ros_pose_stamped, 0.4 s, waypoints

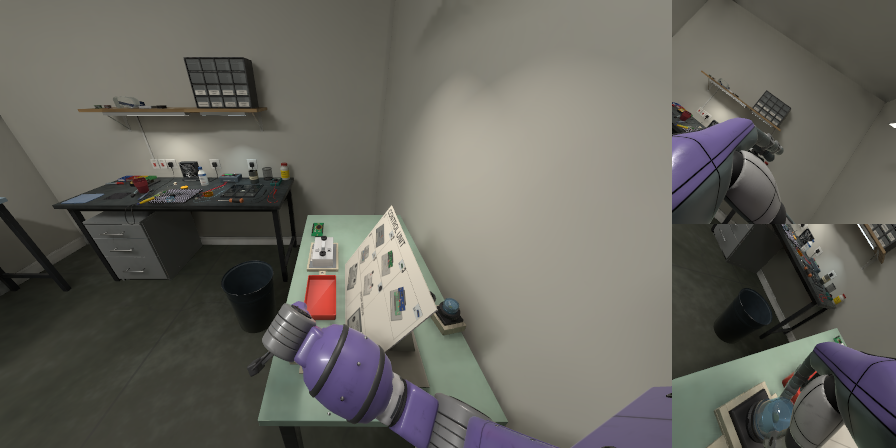R 498 -76 54, 4 -31 -95, 100 10 1, 22, tips 15 19 125, 15 69 125, 7 45 63, -10 43 56. L 479 311 409, 36 -92 -13, -89 -31 -34, 96, tips 15 12 123, 21 -106 124, 4 -106 125, -13 -107 122. Base. Head -20 30. Camera 140 -31 585, 81 -30 -50, -34 -94 0
right_pose: {position: {x: 0.4977, y: -0.0764, z: 0.0537}, orientation: {x: 0.663, y: 0.731, z: -0.105, w: 0.121}}
right_gripper: {position: 0.0224}
right_thumb: {thumb_x: 0.0147, thumb_y: 0.0194, thumb_z: 0.1246}
right_index: {index_x: 0.0154, index_y: 0.0686, index_z: 0.1254}
right_middle: {middle_x: 0.0065, middle_y: 0.0450, middle_z: 0.0629}
right_ring: {ring_x: -0.0101, ring_y: 0.0426, ring_z: 0.0559}
left_pose: {position: {x: 0.4789, y: 0.3106, z: 0.4094}, orientation: {x: 0.538, y: -0.523, z: 0.603, w: 0.272}}
left_gripper: {position: 0.0960}
left_thumb: {thumb_x: 0.0150, thumb_y: 0.0120, thumb_z: 0.1231}
left_index: {index_x: 0.0211, index_y: -0.1056, index_z: 0.1242}
left_middle: {middle_x: 0.0040, middle_y: -0.1062, middle_z: 0.1253}
left_ring: {ring_x: -0.0126, ring_y: -0.1069, ring_z: 0.1215}
base: {forward: 0.0000, left: 0.0000, turn_left: 0.000}
head: {pan: -0.351, tilt: 0.523}

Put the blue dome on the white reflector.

right_pose: {position: {x: 0.4975, y: -0.0764, z: 0.0600}, orientation: {x: 0.668, y: 0.727, z: -0.105, w: 0.121}}
right_gripper: {position: 0.0261}
right_thumb: {thumb_x: 0.0147, thumb_y: 0.0173, thumb_z: 0.1245}
right_index: {index_x: 0.0152, index_y: 0.0717, index_z: 0.1257}
right_middle: {middle_x: 0.0065, middle_y: 0.0451, middle_z: 0.0629}
right_ring: {ring_x: -0.0101, ring_y: 0.0415, ring_z: 0.0560}
left_pose: {position: {x: 0.4790, y: 0.3105, z: 0.4093}, orientation: {x: 0.538, y: -0.523, z: 0.603, w: 0.272}}
